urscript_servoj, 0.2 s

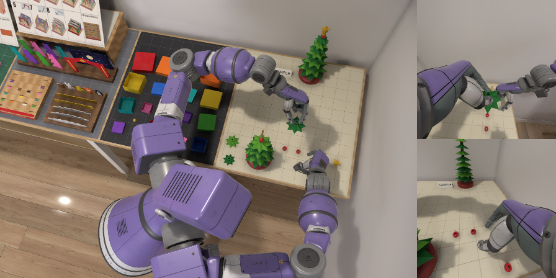R joints 123 18 -118 85 91 -19 48, 555 102 72, -23 39 -89, 86 51 0, 22, tips 15 21 124, 15 72 125, 6 44 74, -10 40 66. L joints 100 68 -54 109 96 -61 40, 522 187 268, -9 -56 -82, -99 17 -1, 2, tips 15 -34 124, 16 -59 125, 6 -44 63, -10 -42 56. Torso joints 393. Base. Camera 191 -259 1437, 2 37 -93, 96 -25 -8
servoj([2.1515, 0.3059, -2.0547, 1.4759, 1.5878, -0.3388, 0.8386]) # right
rq_move(197) # right
set_thumb([0.015, 0.021, 0.124]) # right
set_index([0.015, 0.072, 0.125]) # right
set_middle([0.006, 0.044, 0.074]) # right
set_ring([-0.010, 0.040, 0.066]) # right
servoj([1.7483, 1.1902, -0.9458, 1.9090, 1.6737, -1.0564, 0.7066]) # left
rq_move(249) # left
set_thumb([0.015, -0.034, 0.124]) # left
set_index([0.016, -0.059, 0.125]) # left
set_middle([0.006, -0.044, 0.063]) # left
set_ring([-0.010, -0.042, 0.056]) # left
set_torso([0.393])
set_base([0.000, 0.000, 0.0000])

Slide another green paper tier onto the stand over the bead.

servoj([2.1577, 0.3071, -2.0546, 1.4804, 1.5849, -0.3408, 0.8442]) # right
servoj([1.8194, 1.2344, -0.9021, 1.9523, 1.8185, -1.1482, 0.6529]) # left
rq_move(255) # left
set_thumb([0.016, -0.043, 0.121]) # left
set_index([0.017, -0.049, 0.122]) # left
set_ring([-0.010, -0.042, 0.057]) # left
set_torso([0.391])
